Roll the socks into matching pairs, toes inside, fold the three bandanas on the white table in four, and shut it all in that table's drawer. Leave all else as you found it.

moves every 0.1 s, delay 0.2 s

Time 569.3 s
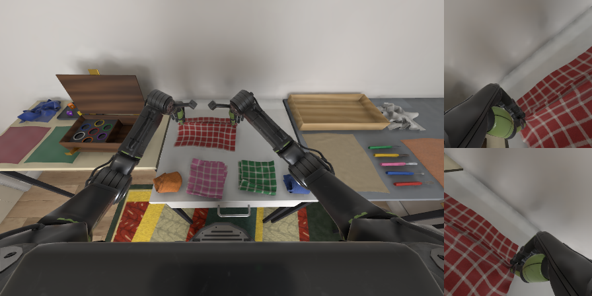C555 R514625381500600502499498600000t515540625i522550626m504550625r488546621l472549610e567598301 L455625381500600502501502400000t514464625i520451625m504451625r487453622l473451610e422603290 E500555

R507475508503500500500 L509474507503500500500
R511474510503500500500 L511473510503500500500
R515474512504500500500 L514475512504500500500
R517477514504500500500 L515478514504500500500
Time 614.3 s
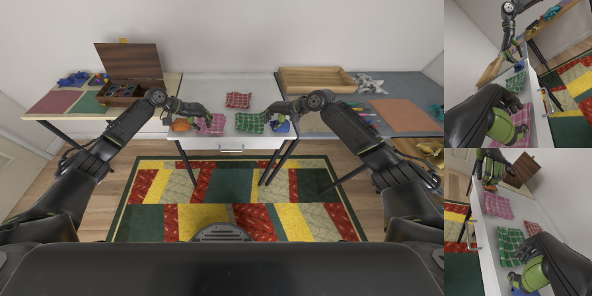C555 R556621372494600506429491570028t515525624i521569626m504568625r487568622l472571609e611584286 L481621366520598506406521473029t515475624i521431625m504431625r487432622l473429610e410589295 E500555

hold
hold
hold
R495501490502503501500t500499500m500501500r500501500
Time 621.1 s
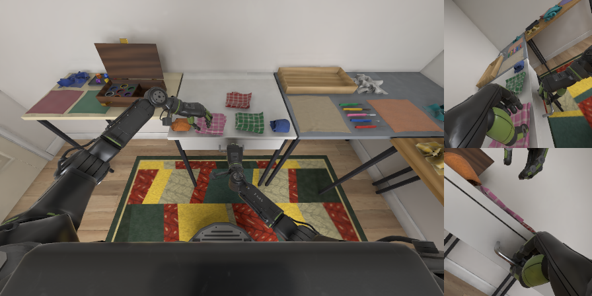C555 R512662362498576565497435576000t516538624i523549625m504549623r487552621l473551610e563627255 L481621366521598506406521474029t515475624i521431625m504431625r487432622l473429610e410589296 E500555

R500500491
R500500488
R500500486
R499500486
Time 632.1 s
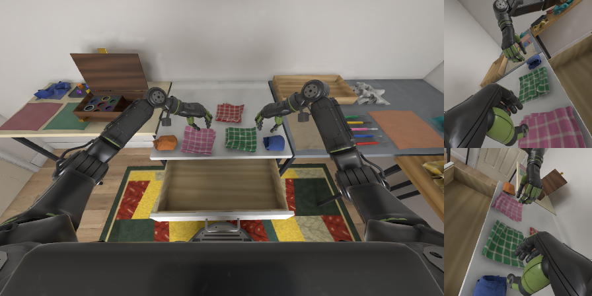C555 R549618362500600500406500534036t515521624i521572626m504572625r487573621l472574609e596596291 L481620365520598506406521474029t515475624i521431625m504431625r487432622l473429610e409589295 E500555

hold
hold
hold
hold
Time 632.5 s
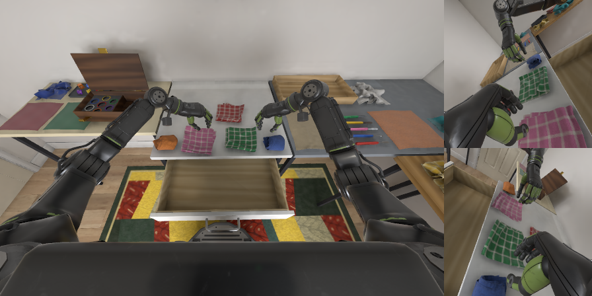C555 R549619363500600500406500534036t515521624i521572626m504572625r487573621l472574609e595596291 L481621366520598506406521473029t515475624i521431625m504431625r487432622l473429610e410589295 E500555

hold
R498501505500498500500t500499501i500501500m500501500r500501500l500501500 L508501495501501501500t500505500i500495500m500496500r500495500l500495500
R495502510499496500500 L516501491501503503500
R494502511499494500500t500499500l500501500 L521501488501504503500
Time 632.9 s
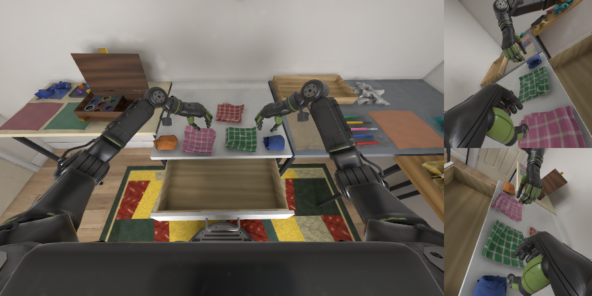C555 R549618363500600500406500534036t515521624i521572626m504572625r487573621l472574609e595596291 L481621366520598506406521474029t515475624i521431625m504431625r487431622l473429610e410589296 E500555

R494503511499494500500 L522501487502504503500
R493504512499493500500 L525502486502505504500
R492504513499492501500 L528502486502506505500
R491506513499492501500 L532503486503506505500
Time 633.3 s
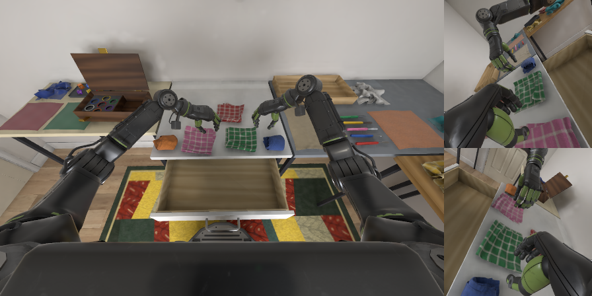C555 R547619368500600498403501526038t515520624i521573626m504573626r487574621l472575609e591593296 L490621361516598507404517480038t515480624i521427625m504427625r487427622l473424610e412589297 E500555

R491507513499492500500 L534504487503506505500
R491508510499491500500 L535504490503506505500
R491508506499491500500 L536505492502505505500
R492509503499494500500 L536507494502504504500
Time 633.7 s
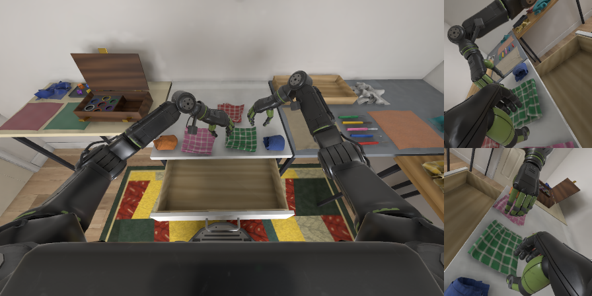C555 R543622374500600496401500513038t515520624i521573626m504573626r487574621l472575609e583588304 L504623356509599510401510489038t515480624i521426625m504427625r487427622l473424610e420589300 E500555

R492510501500496500500 L534509495502503503500
R492511501500497500500 L532511496503503503500
R493511500500497500500 L529512497
R494511500500497500500 L526511498502502502500
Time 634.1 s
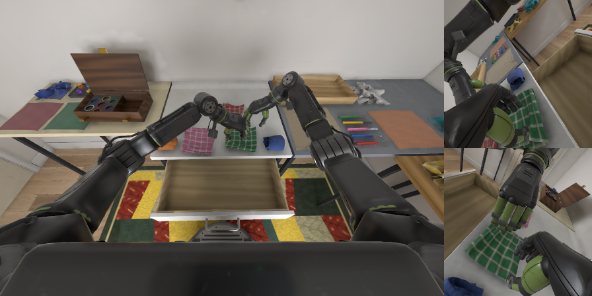C555 R539626375500600494400500504038t515520624i521573626m504573626r487574621l472575609e577584308 L519626354504599512400504495038t515480624i521426625m504427625r487427622l473424610e432589305 E500555

R495510500500498500500 L523511498502502502500
R495509500499498500500 L521510498
R496508499 L517510498501501501500
R497505499 L509506498501501501500
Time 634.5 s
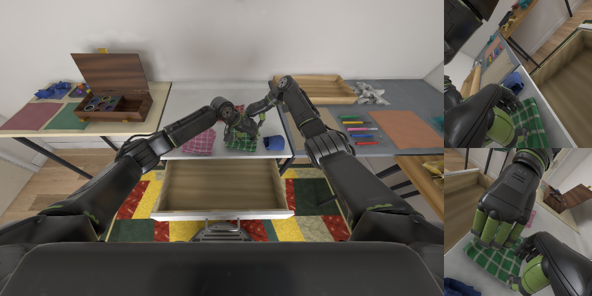C555 R537631376500600493400500500038t515520624i521573626m504573626r487574621l472575609e573583309 L530630354501599515400501498038t515480624i521426625m504427625r487427622l473424610e443589306 E500555

hold
L499500499
R499500498
hold
R499501498 L499501499
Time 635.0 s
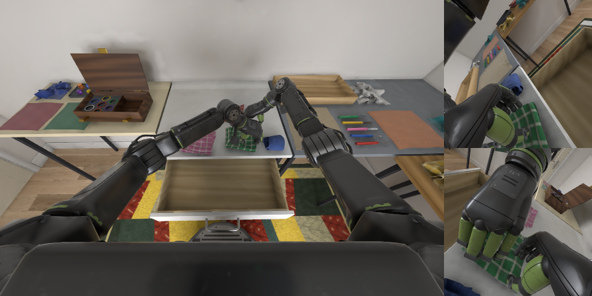C555 R536632376500600493400500499038t515520624i521573626m504573626r487574621l472575609e571582310 L534632353500599516400500499038t515480624i521426625m504427625r487427622l473424610e448589306 E500555

R498505498 L499506500
R497510497501499500500 L498510500
R496513497 L498513499
R497512498 L498512499
R498509499 L498510499
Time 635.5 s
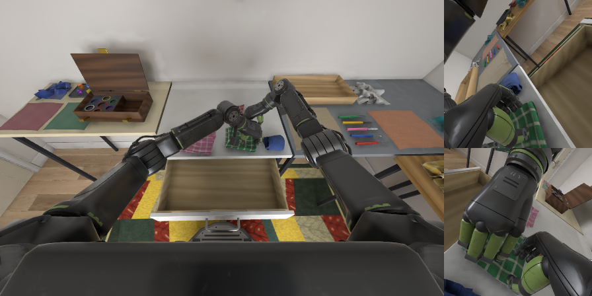C555 R536634376500600493400500499038t515520624i521573626m504573626r487574621l472575609e571583309 L534634354500599515400500499038t515480624i521426625m504427625r487427622l473424610e448590306 E500555

R500507499 L499507499
R500504499 L499504499
hold
hold
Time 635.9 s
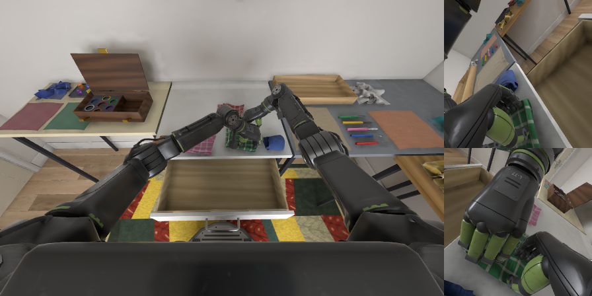C555 R535639375500600493400500498038t515520624i521573626m504573626r487574621l472575609e569584309 L533639354500599515400500499038t515480624i521426625m504427625r487427622l473424610e448592305 E500555

hold
hold
R499500498
hold
R499500498
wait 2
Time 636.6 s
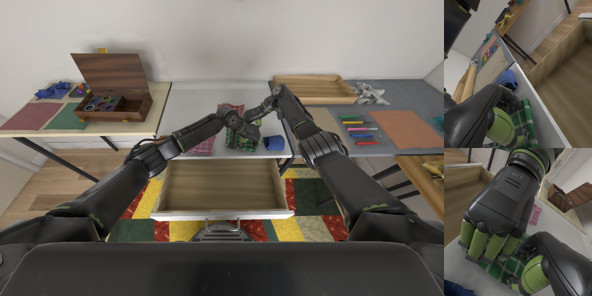C555 R535639375500600494400500498038t515520624i521573626m504573626r487574621l472575609e569584309 L533639354500599516400500499038t515480624i521426625m504427625r487427622l473424610e448592305 E500555

hold
R499502499 L499502500
R499504499 L499503500
R499504498 L500504499
R499504498 L500504499
R500504498
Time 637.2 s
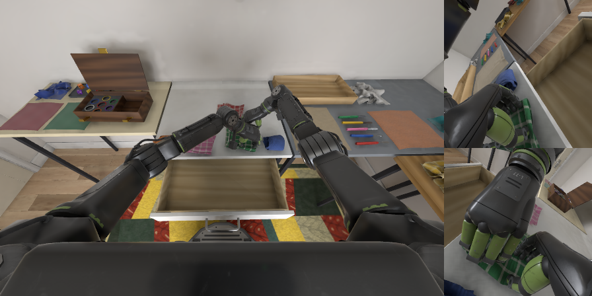C555 R535640375500600493400500498038t515520624i521573626m504573625r487574621l472575609e569584309 L533639354500599516400500499038t515480624i521426625m504427625r487427622l473424610e448592305 E500555

R500504498 L499503500
hold
Rt499500501
Rm500501501
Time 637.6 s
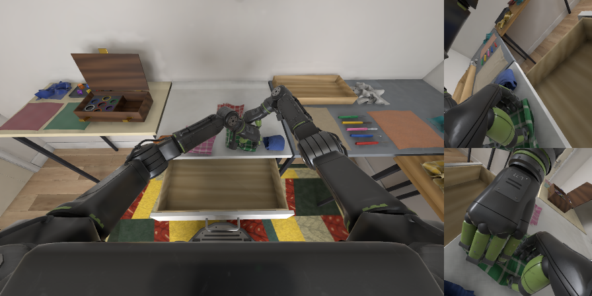C555 R535640376500600494400500499038t516520624i521573626m504573625r487574621l472575609e569584310 L533640354500599516400500499038t515480624i521427625m504427625r487427622l473424610e449592305 E500555

hold
Rt499501500m500502501 Li499500500
Rt499504500i500498500m500500501l500498500 Lt500498500i499501500m500502500r500502500
Rt499507499i500495500m500496500r500496500l500494500 L499503499t500494500i500505500m500505500r500506500l500503500
Rt500507499i500495500 L499504499t500495500m500505500
R500505498499500500500t500507499i500494500m500495500r500496500l500495500 L499504500t500495500m500505500r500506500l500503500
Ri500494500m500496501r500496500l500495500 Lt500496500i500505500m500505500r500506500l500504500
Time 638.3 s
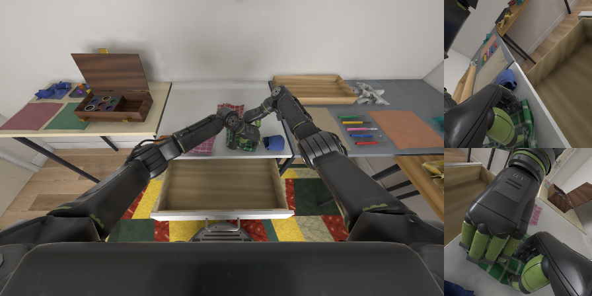C555 R535640376500600494400500498032t515524625i521570626m504571625r487572621l472572609e569584310 L533640354500599516400500499032t515477624i521429625m504430625r487430622l473425610e449593305 E500555

Ri500494500m500496501r500496500l500495500 Lt500496500m500505500r500506500l500504500
Rt500504500i500494500m500496500r500496500l500495500 L498505500t500496500i500505500m500506500r500506500l500504500
Ri500494499m500496500r500496500l500495500 Lt500496500i500505500m500506500r500506499l500505500
Rt500503500i500494499m500496500r500496500l500495500 Lt500496500i500505500m500506500r500506499l500505500
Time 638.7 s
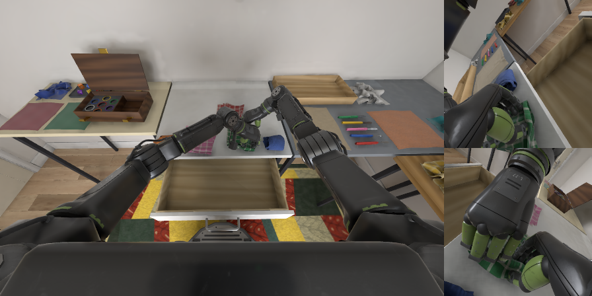C555 R535640376499600494400499498022t515529624i521563626m504566625r487567621l472566609e569584310 L534640355501599516400501499022t515472624i521433625m504436626r487438622l472430610e449593305 E500555

Rt500504500i500494500m500496501r500496500l500495500 Lt500496500i500505500m500506500r500506500l500506500
R500505498t500505500m500496500r500496500l500495500 Lt500495500i500505500m500506500r500505500l500506500
Rt500505500i500495500m500496500r500496500l500495500 Lt500495500i501505500m500506500r500505500l500506500
Rt500506499i500493499m500496500r500496500l500495500 Lt500495500i501505500m500506500r501506500l500506500
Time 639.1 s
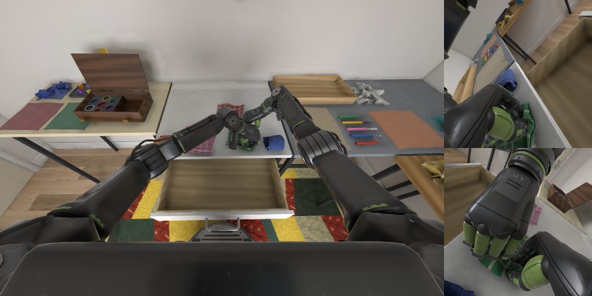C555 R535640376499600494400499499014t515531625i521557626m504562625r487562621l472560609e568584310 L534640355501599516400501499012t515468624i520438625m504444626r487445622l472436610e449593305 E500555

Rt500507499i500493499m500496500r500496500l500495500 Lt500495500i500506500m500506500r501505500l500506499
Rt499502500i500493499m500496501r500496500l500495500 L498505499t500494500i500506500m500506499r500505500l500506499
Ri499493498m500496500r500496500l500495500 Lt501493500i500506500l500506500
Ri499498499m500495500r500496500 L497505499t501491499i500501499l500505500
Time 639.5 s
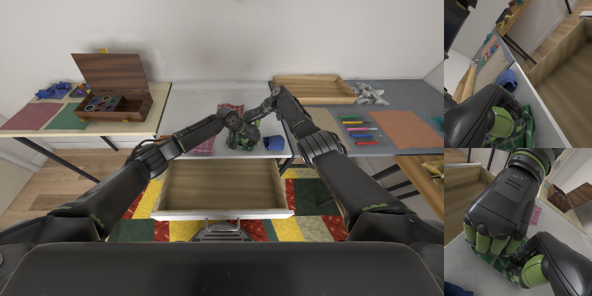C555 R535640376499600494400499499007t516534625i522553626m504558625r487557621l472553609e568584310 L534640355501599516400501499003t514464625i521443626m503449627r488451622l472444609e449593305 E500555

Rt499501499m500495500r500495500 Lt501491497i500505498m501505498l501505500
Rm500495500r500495500 L498505499t502485495i499509497m501507497
Rt500506499i500498500m500500499r500495500 Lt503479492i499512496m502509496
Rt500513497i500494498m500500499 Lt503478492i499512496
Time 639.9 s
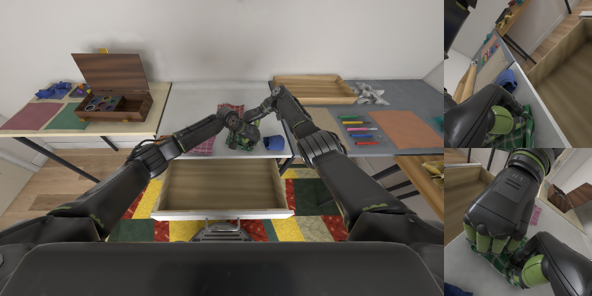C555 R535640376499600494400499499006t516532625i521552626m504553625r487552621l472549609e568584310 L534640355501599516400501499000t514462626i521445626m503449627r487453622l472450609e449592305 E500555

Rt501519494i499491496m500498498
Rt501520493i499489495m500496498r500499500 Lm500509495
L498505499
hold
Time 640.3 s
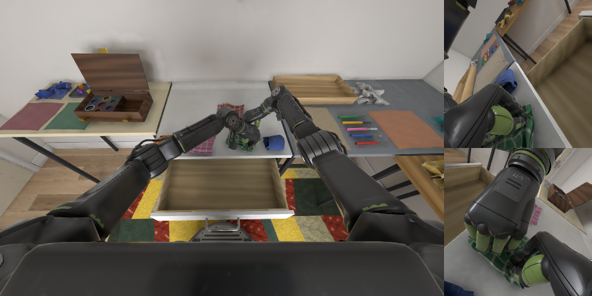C555 R535640376499600493400499499000t516537624i521552626m504553624r487548621l472549609e568584310 L533640355500599516400500499000t515461625i521447626m505449627r487453622l473452609e449592305 E500555

hold
R499496498 L498496499
R498487498 L496488499
R497482499 L497482499
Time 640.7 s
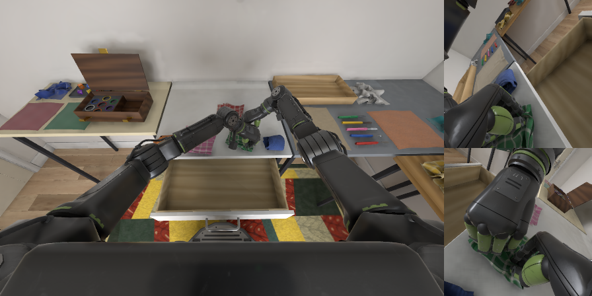C555 R535640376499600493400499499000t516538624i521552626m504553624r487548622l472549609e568584310 L533640355500599516400500499000t514461625i521447626m503450627r487453622l473452609e449592305 E500555

R497480498500500499500 L497480498
R497480498 L496481498
R497483498 L496483499
R497490499 L498490499
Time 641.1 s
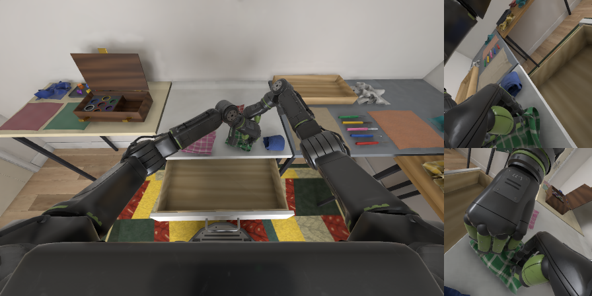C555 R534632375500600493400500499000t516538624i522553626m504553624r487547621l472549609e570584309 L532632354500599516400500499000t515460625i521447626m503450627r487453622l473452609e447590306 E500555

hold
R499500499
hold
hold
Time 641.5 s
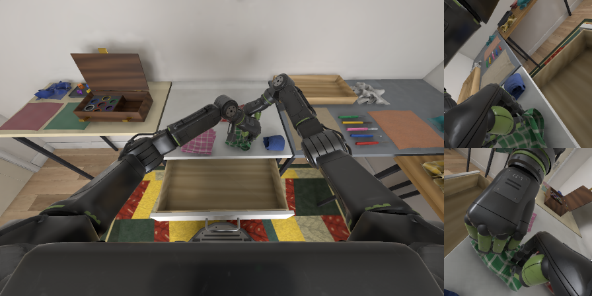C555 R533629375500600493400500499000t516538624i522553626m504553624r487547621l472549609e571583309 L531629354500599516400500499000t515460625i521447626m503450627r487453622l473452609e446589307 E500555

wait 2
R500504499 L500504499
R501509499 L501509499
R502513499 L501513499
R502514499 L502514499500499500500
R503515499 L502515499
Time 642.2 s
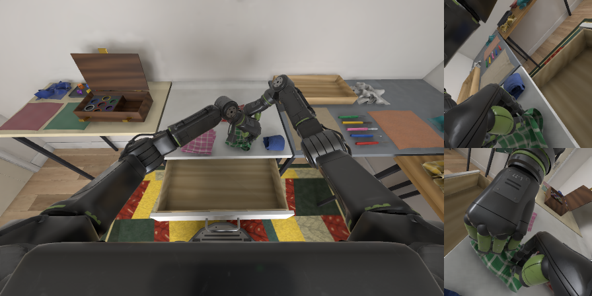C555 R534630375500600493400500499000t516538624i522553626m504553624r487547621l472549609e571583309 L532630354500599516400500499000t515460625i521447626m503450627r487453622l473452609e446589306 E500555

R503514499 L502515499
R502512499 L501513499
R501510499 L501510499
L500506499
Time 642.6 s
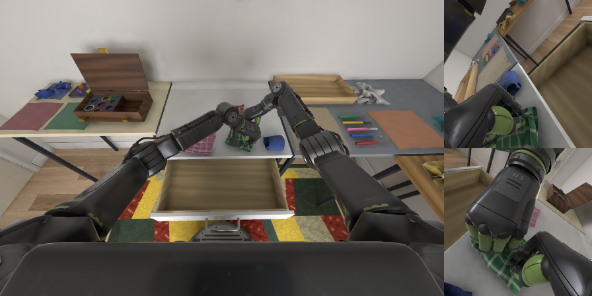C555 R535636375500600493400500499000t516538624i522553626m504553624r487547621l472549609e570584309 L533636354500599515400500498000t515460625i521447626m503450627r487453622l473452609e448591305 E500555

hold
L499502498
hold
hold
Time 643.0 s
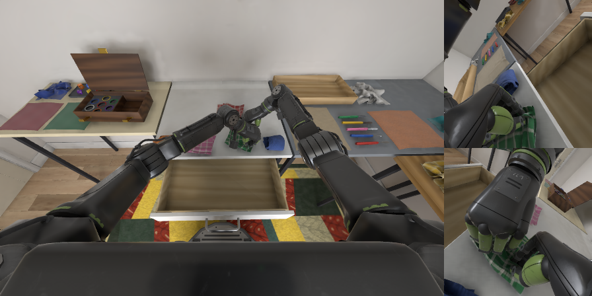C555 R535639375500600493400500499000t516538624i522553626m504553624r487547621l472549609e569584310 L533639354500599516400500498000t514460625i521447626m503451627r487453622l473452609e449592305 E500555

Rt500513495i499492497m500499499r500502501l499502500 Lt502483494i500507497m502504497r500497500l499497501
Rt499501499i499503500m500507501r500511501l498509501 Lt501498497i500497499m501493499r500489501l498490501
Rt499489501i499514501m500513501r500519501l499520501 Lt501512499i500489499m501484499r500480501l498478501
Rt499485501i500516500m500513501r500520500l501517500 Lt500517499i499488499m500482499r500480500
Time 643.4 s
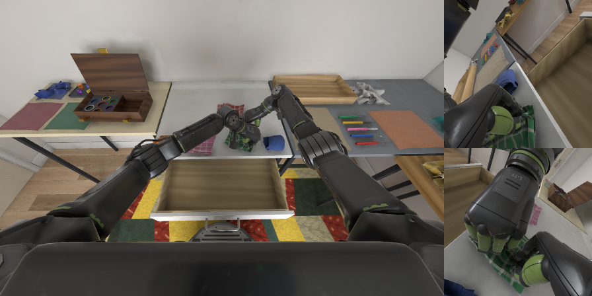C555 R535639375500600493400500499000t516538624i522553626m504553624r487548622l472549609e569584309 L533639354500599516400500498000t515460625i521447626m503450627r487453622l473451609e449592304 E500555

Rt499485501i500514499m500511500l501513499 Lt500518500i500484500m500484499l501487499
Rr501507499l501507499 Lt500509501i500491501m500492500r500493499l502494499
R499501498t500497500 Lt500503500m500498500
Ri500501500
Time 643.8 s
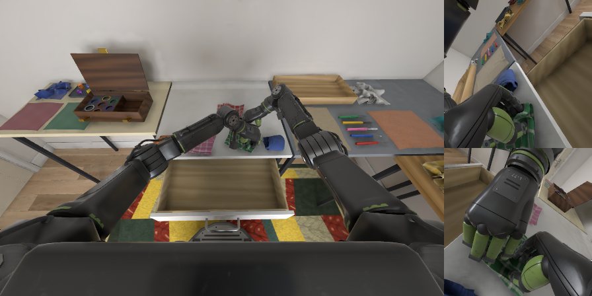C555 R535639375500600493400500499027t515526625i521567626m504567625r487568622l472568610e569584310 L533639354500599515400500498026t515474624i521434625m504432625r487432622l471430610e449592304 E500555

hold
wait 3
R500501499 L499501499
hold
R499501498
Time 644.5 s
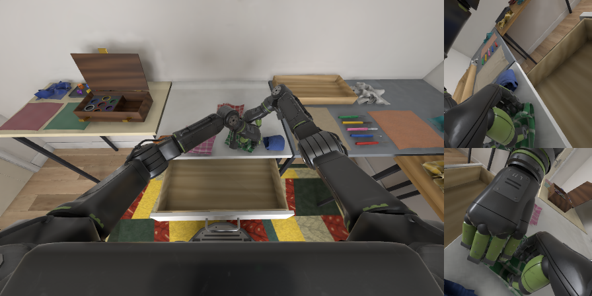C555 R535639375500600493400500499033t515523625i521570625m504570625r488571622l472573609e569584309 L533639354500599515400500498032t515477624i521430626m504430625r487429622l472427609e449592304 E500555

hold
hold
R499501499 L500501500
hold
R499501499
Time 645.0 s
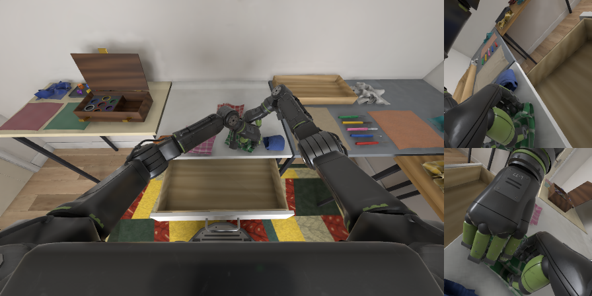C555 R535639375500600493400500499032t515523625i521570625m504570625r488571622l472573609e569584309 L533639354500599515400500498032t515477624i521430626m504430625r487429622l472427609e449592304 E500555

hold
R500501498 L499501499
hold
hold
R499500499 L499499499
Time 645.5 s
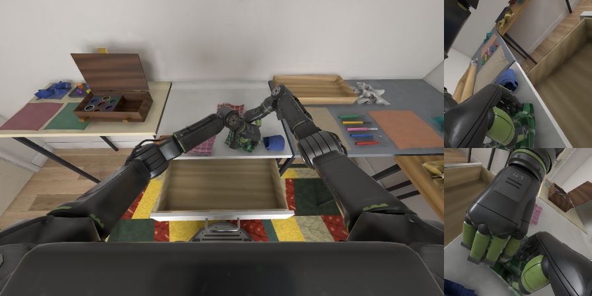C555 R535640375500600493400500499032t515523625i521570625m504570625r488571622l472573609e569584310 L534639354500599516400500498032t515477624i521430626m504430625r487429622l472427609e449592304 E500555

R500494499 L500493498
R501487499m500501501 L501487498
R502483499500501501500 L502484498501501500500
R502484499 L502485498
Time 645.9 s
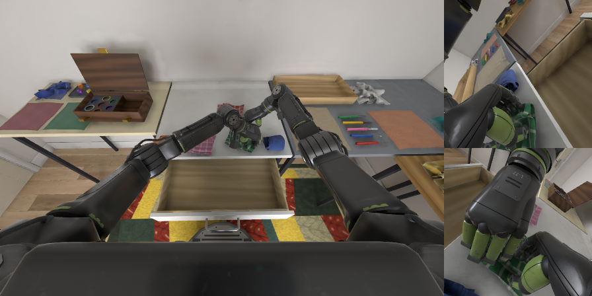C555 R536638375501600493400500499032t515523625i521570625m504570625r488571622l472573609e569584309 L534637354500599516400500498032t515477624i521430626m504430625r487429622l472427609e449592305 E500555

R502490499m500499500 L501491498
L500497499
hold
hold
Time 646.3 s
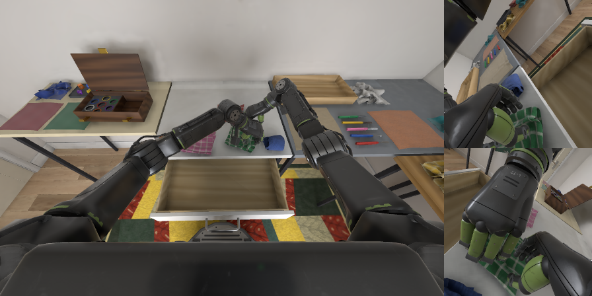C555 R537632376499600493400499499033t515523625i521570625m504571626r488571622l472573609e571584309 L534632354500599516400500499032t515477624i521430626m504430625r487429622l472427609e449590306 E500555

R505501500500505499500t500504500i500496500m500497500r500496500l500497500 L505502501499506500500t500496500i500504499m500503500r500504500l500503500
R510503501500511499500t500506499i500498500m500498499 L510503503499511500500m500501500
R512506501500511500500t500503500i500497500m500497500 L509506503500511500500i500503500m500503500
R510509500500509500500t500505499i500498500m500498500 L505509502500509500500t500496500i500502500m500501500e512492503
R507512500500507500500t500499500i500501500m500501500 L502513501500508499500t500502500i500499500m500499500e508491504
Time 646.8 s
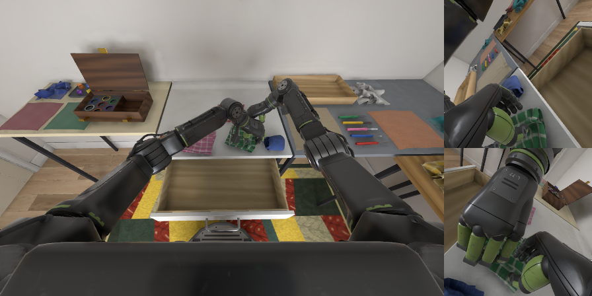C555 R539633376500600493400500507027t515526624i521568625m504568625r488568622l472570609e574585308 L537633355501599515400500507027t515474624i521433625m504432625r487432622l472429609e453588307 E500555

R504515499500506500500t500499500i500499500m500499500 L500515501500506499500t500495499i500503499m500501500r500505500l500506500e507493503
R501510499m500500499 L499510500t500501500i500499500m500501500r501500500l500501500e505496501
Ri500499500m500499500
R499500499501500499500 Lt500503501r500497500
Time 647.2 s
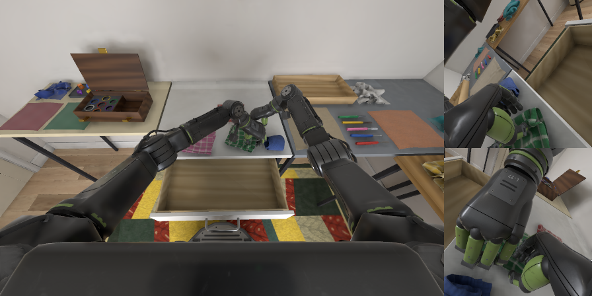C555 R542638377498600492402500519025t515528624i521568625m504568625r488567621l472570609e576588305 L538638356503599515402500519025t515473624i521434625m504432625r487434622l472431610e457586308 E500555

R499501498
hold
hold
hold
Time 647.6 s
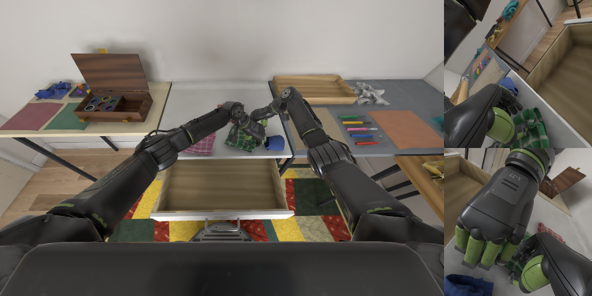C555 R542639377499600493402500519025t515527624i521566625m504567625r488567621l472570609e576589305 L539639356503599515402501520025t515473624i521433625m504433625r487433622l472431610e457586308 E500555

R499501499 L499502499
R499503499 L499503499
R499504499 L500503499
R499505498 L500503500
R500505498 L499503499
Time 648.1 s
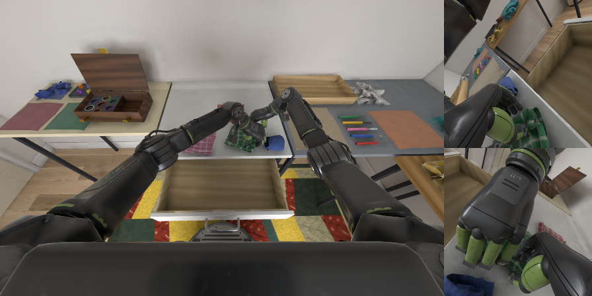C555 R542640377499600493402500519025t515527624i521566625m504567625r488567621l472570609e576589305 L538639356503599515402500519025t515473624i521433625m504433625r487432622l472431610e457586308 E500555

R500505498 L499503499
R500505498m500501501 L499503500
Rm500502501 L499503500
hold
